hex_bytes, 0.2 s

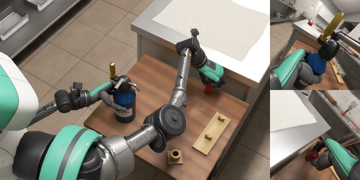R 282 1077 837, 1 100 0, 98 -1 -18, 20, tips 15 31 123, 24 65 124, 7 66 125, -10 40 64, -21 39 57. L -30 1034 729, 90 31 -30, -32 0 -95, 68, tips 16 -7 124, 21 -88 125, 5 -90 125, -12 -91 121, -27 -90 109. Camera 1135, 0 80 60, 100 0 0

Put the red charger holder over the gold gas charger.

7FF8017D1800800800F378027F18057FB7F97F37F67ED7FD7FA8077EA7F88087F380080080080080080072D800800800800800800800800800800800800800800800
